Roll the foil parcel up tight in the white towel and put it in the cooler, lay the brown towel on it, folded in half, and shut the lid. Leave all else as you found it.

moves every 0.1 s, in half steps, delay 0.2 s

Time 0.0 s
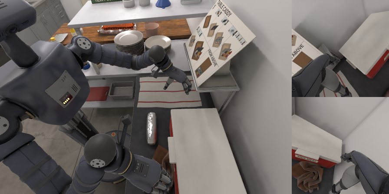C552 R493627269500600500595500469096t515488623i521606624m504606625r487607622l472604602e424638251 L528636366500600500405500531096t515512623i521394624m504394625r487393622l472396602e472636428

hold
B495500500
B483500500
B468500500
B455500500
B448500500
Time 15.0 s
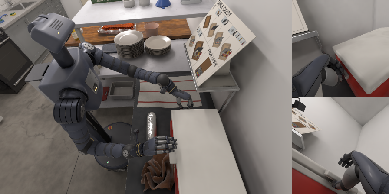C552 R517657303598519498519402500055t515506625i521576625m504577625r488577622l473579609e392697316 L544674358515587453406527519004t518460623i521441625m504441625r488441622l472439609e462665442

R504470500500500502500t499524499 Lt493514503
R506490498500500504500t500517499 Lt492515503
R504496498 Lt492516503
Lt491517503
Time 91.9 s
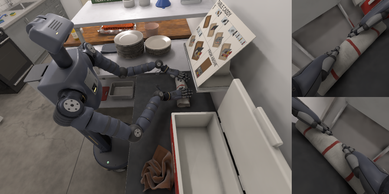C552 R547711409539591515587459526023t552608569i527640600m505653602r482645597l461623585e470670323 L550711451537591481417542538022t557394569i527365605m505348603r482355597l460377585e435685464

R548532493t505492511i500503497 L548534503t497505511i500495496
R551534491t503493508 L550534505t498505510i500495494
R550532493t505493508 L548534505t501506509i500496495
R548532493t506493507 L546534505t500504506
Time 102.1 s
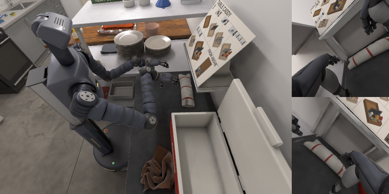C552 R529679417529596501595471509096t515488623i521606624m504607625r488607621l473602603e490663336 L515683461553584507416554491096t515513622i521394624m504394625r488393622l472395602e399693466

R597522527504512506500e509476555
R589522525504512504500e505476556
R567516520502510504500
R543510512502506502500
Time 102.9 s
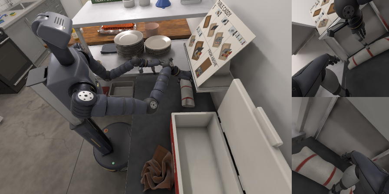C552 R559687427520598499598480494096t515488623i521606624m504607625r488607621l473602603e492655355 L515683462553584507416554491096t515513622i521394624m504394625r488393622l472395602e399693466

hold
hold
hold
hold
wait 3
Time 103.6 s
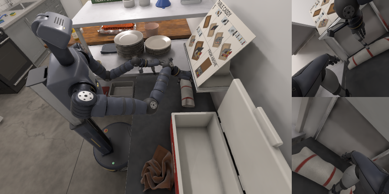C552 R559687427521598499598479494096t515488623i521606624m504607625r488607621l473602603e492655355 L515683461553584507416554491096t515513622i521394624m504394625r488393622l472395602e399693466

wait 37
R506514500500500502500
R514530499500500504500
R520546499500500508500
R522556501500500508500
R516556501502500508500
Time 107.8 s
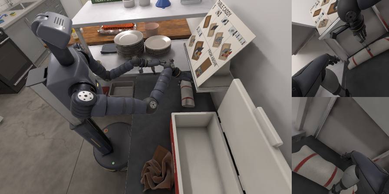C552 R562691426519598499598481494096t515488623i521606624m504607625r488607621l473602603e491655356 L515683461553584507416554491096t515513622i521394624m504394625r488393622l472395602e399693466

R506550500502498508500m500499500r500499500l499502499
R502542498
R500534498500500504500t500503501i500498501m500497500r500497500l499500500
R500522500t500505501i500495502m500499500
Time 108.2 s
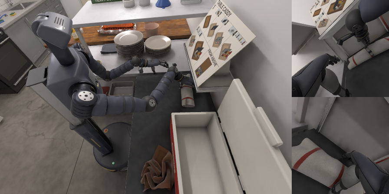C552 R564703427512599499599488495096t515488623i521606624m504607625r488606621l473603603e490656360 L515683462553584507416554491096t515513622i521394624m504394625r488393622l472395602e399693466

R500510500t500502501i500498501m500498500
R500504500
Rl500502499
hold
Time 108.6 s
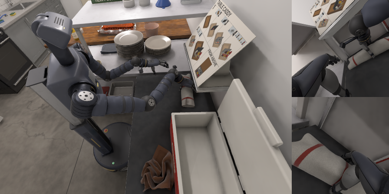C552 R564707427511599499599489494096t515491624i521603625m504605625r488604621l472600604e489657361 L515683462553584507416554491096t515513622i521394624m504394625r488393622l472395602e399693466

Rt499507501i500495500m500495500r500496500l500496502
Rt499515501i500487500m500487500r500488500l500491504
Ri500487500r500488500l500491504
Rt500512500i500489500m500488500r500488500l500491503
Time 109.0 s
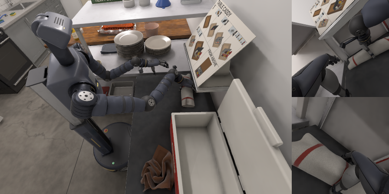C552 R564707427511599499599489494093t515492624i521600626m504601625r488602621l472600605e488657361 L515683461553584507416554491096t515513622i521394624m504394625r488393622l472395602e399693466

R502502498t500512500i500488500m500488500r500488500l500489502
Rt500513500i500488500m500488500r500488500l500485501
Rt500501500i500488500m500488500r500488500l500487500
Ri500488500m500488500r500488500l500489500
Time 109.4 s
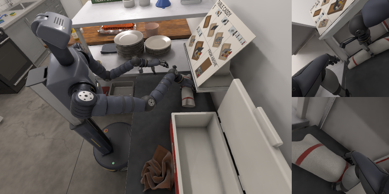C552 R564707427511599499599489494066t515503624i521584625m504585625r488586622l472586609e488657361 L515683461553584507416554491096t515513622i521394624m504394625r488393622l472395602e399693466

Ri500501500m500488500r500488500l501502500
Rt498514500i500497499m500499499r500499500l501498500
Rt498524500i500492499m501498499r500497499
Rt498531498i500487498m501496497r501496499l500498500
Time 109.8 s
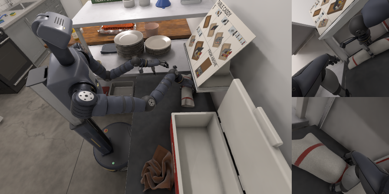C552 R564707427511599499599489494066t518498624i521581626m503578626r487578622l472581609e489657361 L515683461553584507416554491096t515513622i521394624m504394625r488393622l472395602e399693466

Rm501493498r501496499l500498500
hold
hold
Ri499486499r500497499
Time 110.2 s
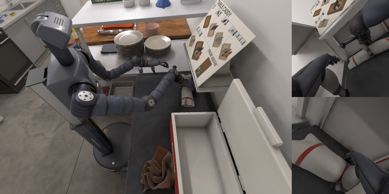C552 R564707427511599499599489494063t518503624i521581625m504581625r487581622l472581609e488657361 L515683461553584507416554491096t515513622i521394624m504394625r488393622l472395602e399693466

hold
hold
hold
hold
hold
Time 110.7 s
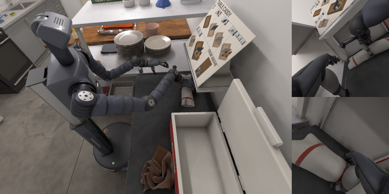C552 R564707427511599499599489494063t518503624i521581625m504582625r487582621l472581609e488657361 L515683461553584507416554491096t515513622i521394624m504394625r488393622l472395602e399693466

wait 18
Ri500486498
hold
hold
Rt499528498
hold
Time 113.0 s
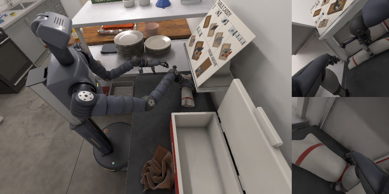C552 R564707427511599499599489494063t518503624i521581625m504581625r487582621l472581609e488657361 L515683461553584507416554491096t515513622i521394624m504394625r488393622l472395602e399693466

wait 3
R500494500
R496486500
R482474499
R462460498502500500500e508504468
R436454496
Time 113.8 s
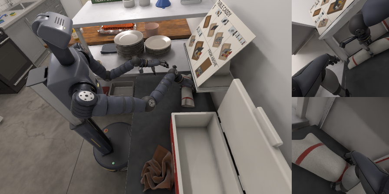C552 R563706426511599498599489494063t518503624i521581625m504581625r487582621l472581609e489658361 L516684462553584507416554491096t515513622i521394624m504394625r488393622l472395602e399693466

R418448491500500498500
R417444487500498498500
R423438480500498498500
R436430466500498496500
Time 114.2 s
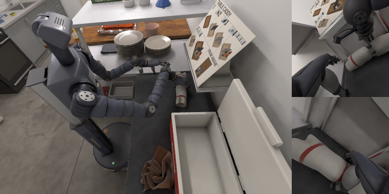C552 R549697425512599499599488494063t518503624i521581625m504581625r487582621l472581609e489661352 L515683461553584507416554491096t515513622i521394624m504394625r488393622l472395602e399693466

R448422457500496494500e511492451
R459418454500494494500e515484451
R462422456498494494500e512482461
R472440466e508486472
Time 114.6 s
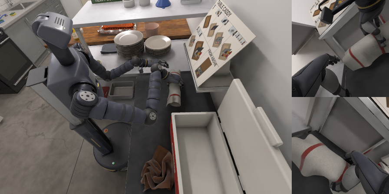C552 R537682417516599500599484497063t518503624i521581625m504581625r487582621l472581609e490662342 L515684462553584507416554491096t515513622i521394624m504394625r488393622l472395602e399693466

R481458479500498498500e507488484
R490478491
hold
R500494500
